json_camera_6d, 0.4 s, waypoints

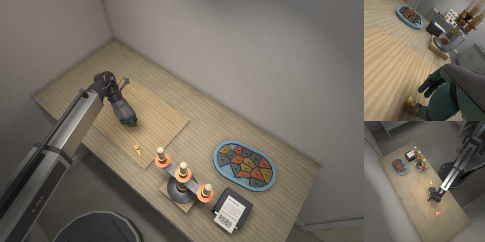R -244 -6 1037, -1 49 87, 63 68 -38, 20, tips 15 30 122, 24 65 123, 6 65 123, -8 32 79, -18 32 71. Base. Camera 971, 1 -49 -87
{"arm": {"position": [-0.244, -0.006, 1.037], "rotation": [0.779, -0.545, 0.309, 0.626, 0.683, -0.375], "gripper": 0.020, "thumb": [0.015, 0.030, 0.122], "index": [0.024, 0.065, 0.123], "middle": [0.006, 0.065, 0.123], "ring": [-0.008, 0.032, 0.079], "little": [-0.018, 0.032, 0.071]}, "base": [0.000, 0.000, 0.000]}

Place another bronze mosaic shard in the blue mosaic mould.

{"arm": {"position": [-0.243, 0.009, 1.070], "rotation": [0.779, -0.551, 0.300, 0.627, 0.685, -0.370], "gripper": 0.019, "thumb": [0.015, 0.030, 0.122], "index": [0.024, 0.065, 0.123], "middle": [0.006, 0.065, 0.123], "ring": [-0.008, 0.032, 0.078], "little": [-0.017, 0.033, 0.071]}, "base": [0.000, 0.000, 0.000]}
